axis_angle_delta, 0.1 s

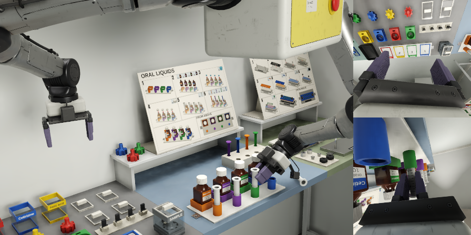R 191 -272 923, 36 69 -63, -89 46 -1, 16. L 472 231 1159, 0 0 -100, -47 -88 0, 94. Base. Camera -389 795 1486, 63 -73 -28, -77 -64 -5

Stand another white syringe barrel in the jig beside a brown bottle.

right position: 0.0 -0.1 -0.5; rotation: -0.94 -0.28 -0.19 0.3; gripper: 0.0
left position: 0.0 0.0 0.0
